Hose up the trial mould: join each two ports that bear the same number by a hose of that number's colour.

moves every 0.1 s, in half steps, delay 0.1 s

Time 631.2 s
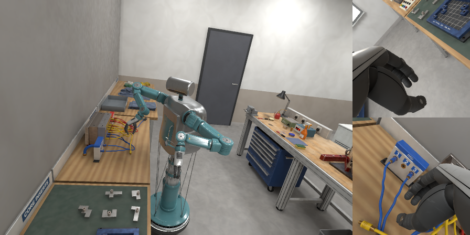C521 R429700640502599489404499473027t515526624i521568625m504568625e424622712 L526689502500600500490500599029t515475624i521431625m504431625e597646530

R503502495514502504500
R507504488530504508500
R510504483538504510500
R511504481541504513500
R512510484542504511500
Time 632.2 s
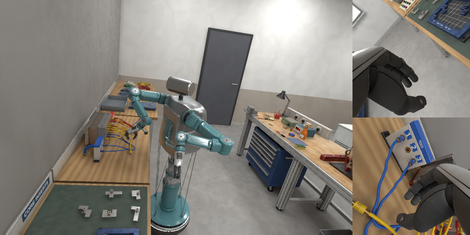C521 R432716636490594534403498477027t515526624i521568625m504568625e425630673 L526689502500600500490500599029t515475624i521431625m504431625e597646530

R500580500e499582502
R502566501e500568507
R502538501e501546510
R500512500
hold
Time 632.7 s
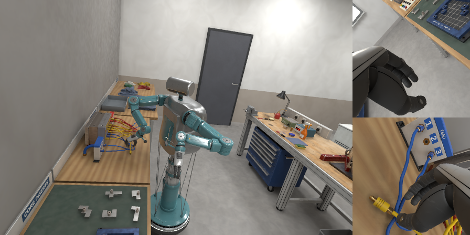C521 R432730636490594534403498477027t515526624i521568625m504568625e425644674 L526689503500600500490500599029t515475624i521431625m504431625e597646530

hold
R501518494
R503536490e506536497
R501544494e507550504
R500540500
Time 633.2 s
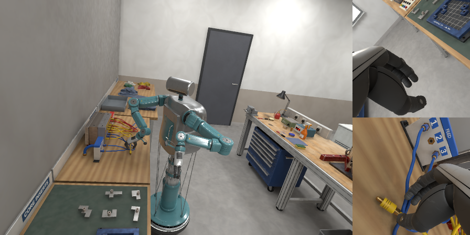C521 R433736635490594534403498477027t515526624i521568625m504568625e426651674 L526689502500600500490500599029t515475624i521431625m504431625e597646530

R500534504
R499528506
R500518504
Rm500500501
hold
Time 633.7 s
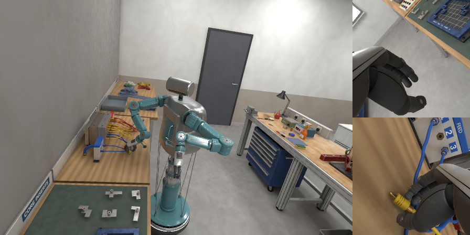C521 R432742636490594534403498477028t515526624i521568625m504569625e427655674 L526689502500600500490500599029t515475624i521431625m504431625e597646530

Rt500502500i500497500m500498500
Rt500504500i500495500m500494500
Ri500495500
Rt500504500i500494500m500494500
Rt500504500i500494499m500494499
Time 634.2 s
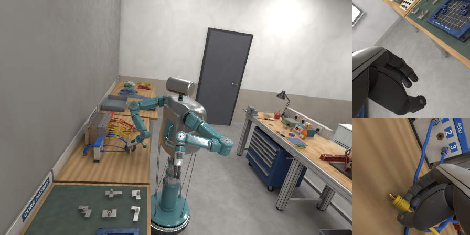C521 R432742636490594534403498477019t515529624i521563626m504565626e427655674 L526689502500600500490500599029t515475624i521431625m504431625e597646530

Ri500496499m500494499
Rt500503501i500501500m500494500
Rt500499500m500495500
Rm500495500
Rt500501499m500498499
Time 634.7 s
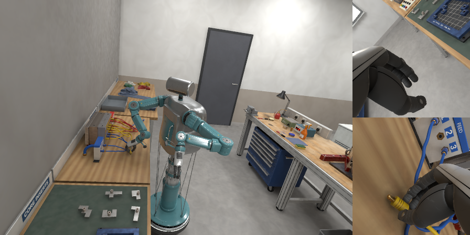C521 R433742636490594534403498477014t515531625i521562625m504558626e427655674 L526689502500600500490500599029t515475624i521431625m504431625e597646530

Rt501510498i500495499m500497499
Rt501511497i500494498m500497498
Rt501508499i500496499m500498499
hold
hold
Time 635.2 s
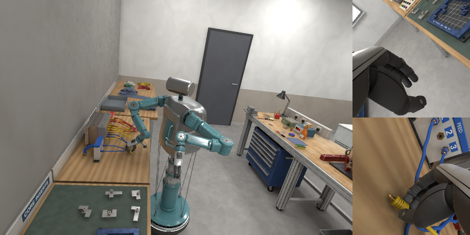C521 R433742636490594534403498477011t515533624i521561625m504558626e427655674 L526689502500600500490500599029t515475624i521431625m504431625e597646530

Rt500507498m500497499
hold
hold
Rt501506498
Rt500501499i500500499m500501499
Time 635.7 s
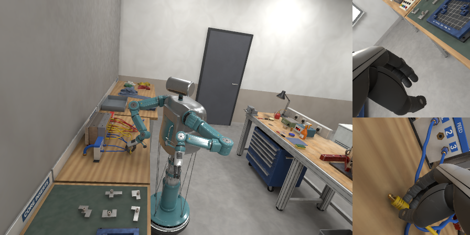C521 R433742636490594534403498477011t515534624i521561625m504558626e427655674 L526689502500600500490500599029t515475624i521431625m504431625e597646530

Rt500496500i500504500m500506499
Rt500494500i500505500m500507499
Rt500494500m500507500
Rt500497500m500507501
hold
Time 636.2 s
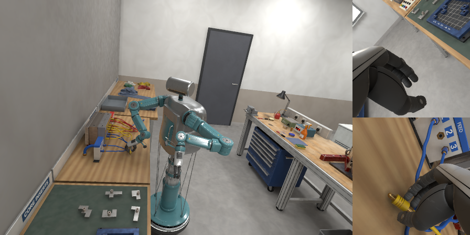C521 R433742636490594534403498477022t515528624i521566625m504564624e427655674 L526689502500600500490500599029t515475624i521431625m504431625e597646530

Rm501505501
R500502500m501504501
R499506502
R499506502t500505500i500496500m500497501
hold
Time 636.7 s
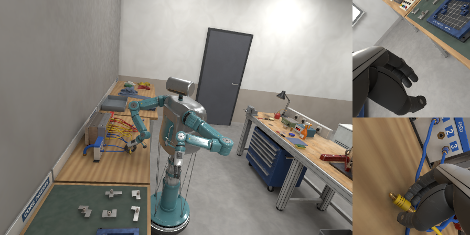C521 R433742636490594534403498477023t515528624i521565625m505567625e427656674 L526689502500600500490500599029t515475624i521431625m504431625e597646530

R500502500i500495500m499496500
Rt500504500i500495500m499494500
Rt500499500i499500500
Ri500501500m500494500
Rm500494500
